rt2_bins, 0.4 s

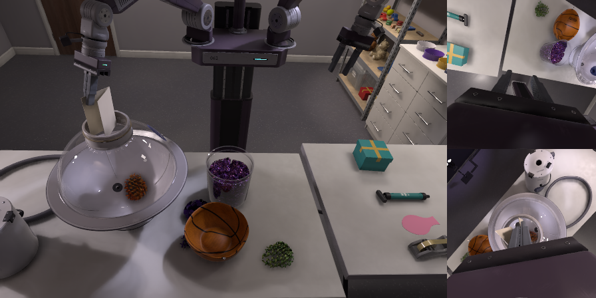R 560 -517 558, 34 -23 -91, -59 -81 -1, 0. L 356 357 585, 8 -23 -97, 4 -97 23, 50. Camera 1341 -133 1072, -74 5 -68, 3 100 4

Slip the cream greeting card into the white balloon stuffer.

0 130 127 69 128 128 128 255 128 128 128 128 128 128 139
